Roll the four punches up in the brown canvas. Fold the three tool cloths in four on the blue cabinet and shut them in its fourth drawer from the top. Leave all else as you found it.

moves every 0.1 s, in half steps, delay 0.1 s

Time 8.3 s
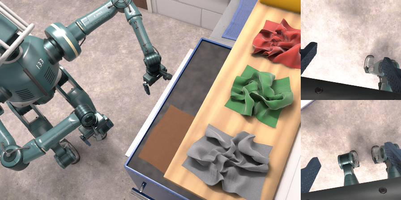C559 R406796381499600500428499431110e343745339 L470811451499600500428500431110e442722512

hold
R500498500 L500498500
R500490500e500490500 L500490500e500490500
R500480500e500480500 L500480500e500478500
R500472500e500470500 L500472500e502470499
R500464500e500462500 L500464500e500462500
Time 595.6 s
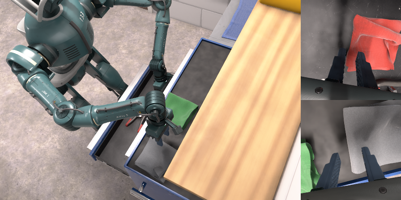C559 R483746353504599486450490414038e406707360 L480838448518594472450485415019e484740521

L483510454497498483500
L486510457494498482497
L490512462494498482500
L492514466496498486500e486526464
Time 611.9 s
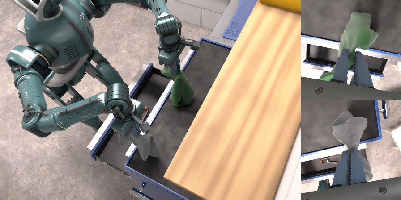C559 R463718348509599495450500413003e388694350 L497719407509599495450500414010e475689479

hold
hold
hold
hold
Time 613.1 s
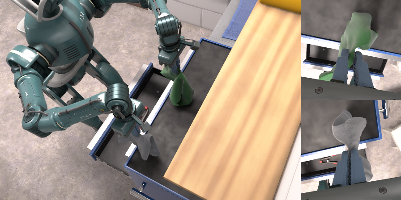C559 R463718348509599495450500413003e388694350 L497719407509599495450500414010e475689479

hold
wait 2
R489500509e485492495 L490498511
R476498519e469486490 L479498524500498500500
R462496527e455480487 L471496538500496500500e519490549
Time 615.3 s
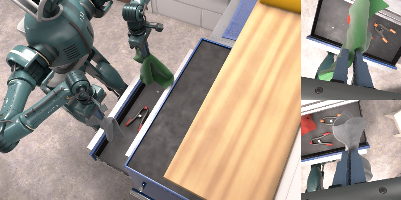C559 R425736373508600495450500413003e356700340 L466737444508600497464500407010e486692516

R491554508501500502500e486516496 L493556511501496502500
R491556508e486516496 L494558510500496500500
R491558508e489518497 L493558508500496500500
R492562507e491526496 L493562508500496500500
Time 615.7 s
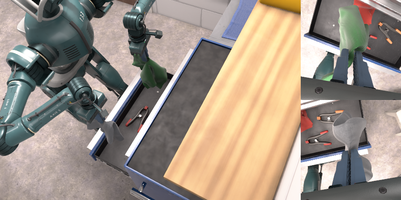C559 R423749375507600496450500413003e353704339 L464750446508600497467500406010e487698518

R494562506 L493564508500496500500
R493562504 L495564507500496500500e505542501
R493564504 L495564507501496502500
R494564506501500502500 L497564506499496503500
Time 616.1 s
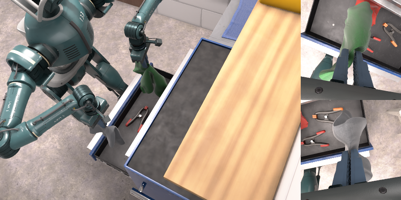C559 R421763376507600496450500413003e352710339 L463764448507600498470500405010e488707518

R496564505 L496564505498496501500
R496562505 L496562505500496500500
R495562503 L497562506
R495562503 L499562505500498500500
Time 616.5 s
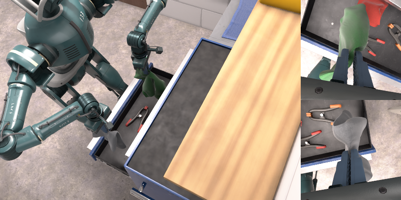C559 R420777377506600496450500413003e353715339 L462778449507600498473500404010e488715519

R498560504 L499560505500496500500
R498560504 L496560505e499526498
R497560502 L496560505500498500500e498526497
R497560502 L498560504e496532498
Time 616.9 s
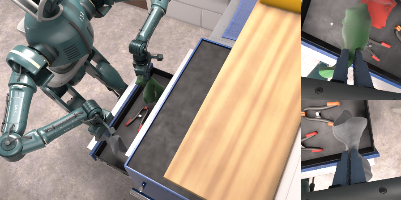C559 R419793378506600496450500413003e354721339 L461794451506600499475500403010e488721518

R497560502 L500560504499498498500e496530498
R497560502e511518503 L499560505499496498500
R497560502 L498560504
R499560503 L499560503500498500500
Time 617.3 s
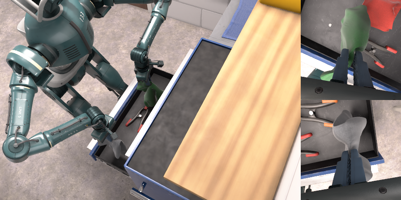C559 R419805378506600496450500413003e357725340 L460806451507600498477500403010e487728517

R498558501 L499558503
R498548501 L501546502500498500500
R498534501 L501534502
R500516500 L498518501
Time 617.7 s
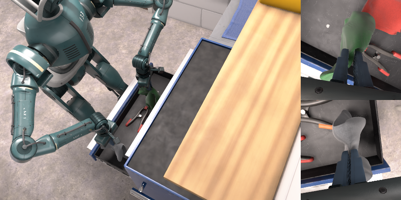C559 R418817378506600496450500414003e359730341 L460817452507600499479500402010e485735516

hold
hold
hold
hold
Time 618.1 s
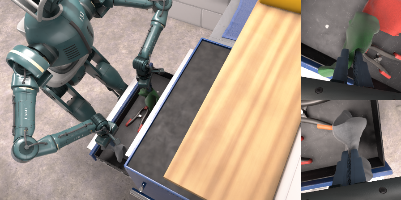C559 R418818379506600496450500414003e359730341 L460819452507600499479500402010e485735516

hold
hold
hold
hold
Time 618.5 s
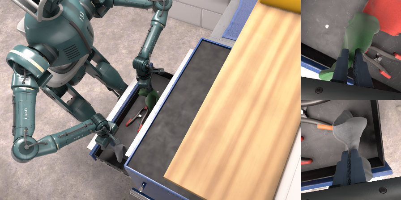C559 R418818378506600496450500414003e359730341 L460819452507600499479500402010e485735516

hold
hold
hold
hold
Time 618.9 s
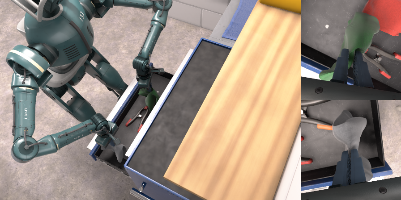C559 R418818378506600496450500414003e359730341 L460819452507600499479500402010e485735516

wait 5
R497508502 L499508503498500501500
R493514504498498501500 L499516505
R490520506 L499524510497500499500
R486526508497500502500 L499528514496500500500
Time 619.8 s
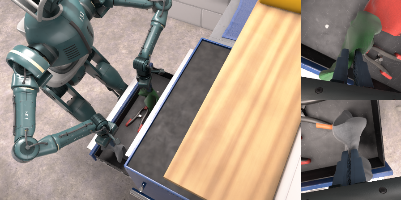C559 R417820379506600496451499413003e359732341 L460822453507600497479499402010e485737518

R486528508 L501528518496500500500
R491526508498500504500 L504528519496500500500
R495524512494500506500e526512505 L506526518494500501500e497504523
R500522516491500505500 L508524521492500502500
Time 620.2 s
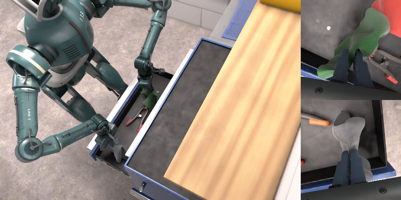C559 R415826381503600492450495413003e363735343 L460828457506600493479495402010e484739523

R506522518490500503500 L510522522492500502500
R506522522491500505500 L510520524492502502500
R508520525493500504500 L511520523492502502500
R511520526493500504500 L511522523492502502500
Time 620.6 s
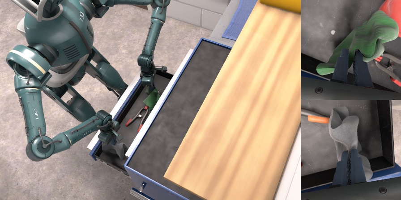C559 R416831386500599486451488414003e371740346 L463833462504599487478488403010e482740530

R510520524491500505500 L511522523491502501500
R509520520491500505500 L511520523492502502500
R508522521491500505500 L511520523492502502500
R508522521491500505500 L510520522492502502500
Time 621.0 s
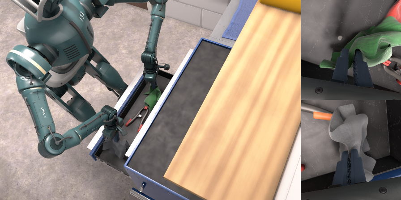C559 R418836391496598479451480415003e379746351 L465837467502598481477482404010e480740537

R509520520491500505500 L511522523492502502500
R509522520491500505500 L511522523491502501500
R509522520491500505500e538520529 L510520522491504501500
R509522520491500505500 L511520523492504502500e497494515
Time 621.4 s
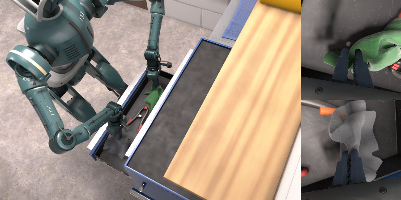C559 R420841396492596473452472417003e386751357 L467842472501597474475475406010e478740543

R511522519490500506500 L512520521492502502500
R509522520490500506500 L512520521492502502500
R509522520491500505500 L511522523492504502500
R508522518491500505500 L512522521492504502500
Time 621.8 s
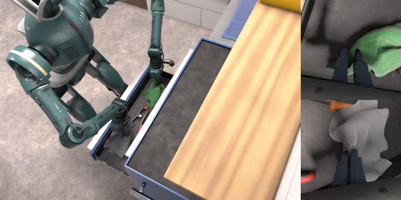C559 R423846400488593466453464419003e393756365 L470847477498595468473469409010e477740546

R506518515491500505500 L510518517495502503500
R506512510495498503500 L507510512497502502500
R503506505 L503504505
R501502502498500501500
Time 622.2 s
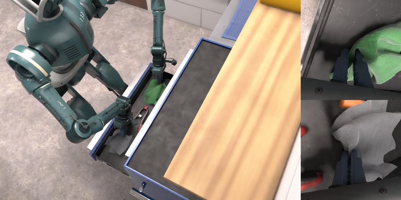C559 R424849402486591462455460420003e396759370 L472849480497594465472466410010e477739547

R500500500 L500500500
hold
E500503
E500519
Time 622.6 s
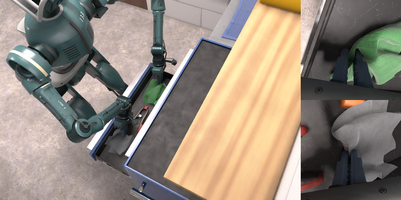C559 R424849402486591461455459421003e396759370 L472849480497594466472466410010e477739547

E500546
E500570
E500577
E500560
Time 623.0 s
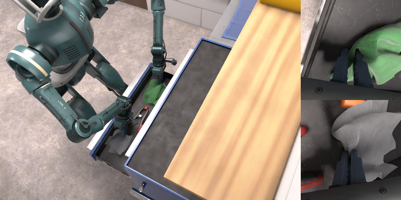C559 R424849403486591461455459421003e396759370 L472849480497594466472466410010e477739547

hold
hold
hold
hold
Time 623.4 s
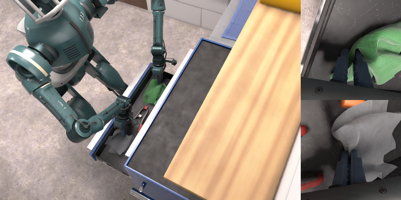C559 R424849402486591461455459421003e396759370 L472849480497594466472466410010e477739547

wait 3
E500490
E500466
E500438
E500423
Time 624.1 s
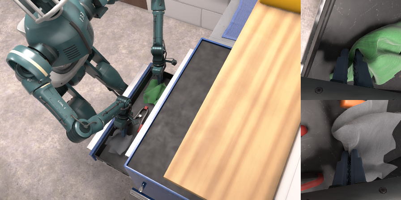C559 R424849402486591461455459421003e396759370 L472849480497594466472466410010e477739547

E500430
hold
hold
hold
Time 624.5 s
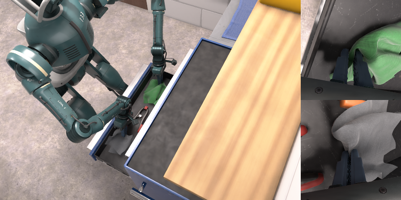C559 R424849402486591461455459421003e396759370 L472849480497594466472466410010e477739547

hold
hold
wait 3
R500502500
R501504502
